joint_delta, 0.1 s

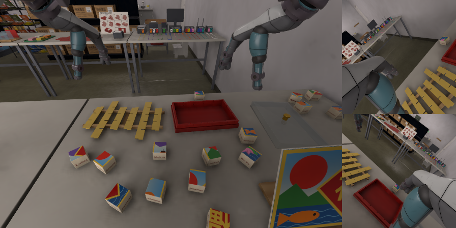R joints 47 136 -3 132 104 -38 46, 583 -352 255, 0 0 -100, 100 0 0, 119, tips 21 -14 152, 30 130 154, 6 130 155. L joints 135 39 -76 98 81 -77 25, 813 65 244, 0 5 -100, -83 56 3, 119, tips 22 14 152, 30 -130 154, 6 -130 154. Torso joints 251. Base. Camera 267 -28 428, 73 -25 -63, -33 -94 0

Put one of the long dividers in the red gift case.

R502500500500502499499500i500500500m500500500 L533497422508573598424500 B500500500
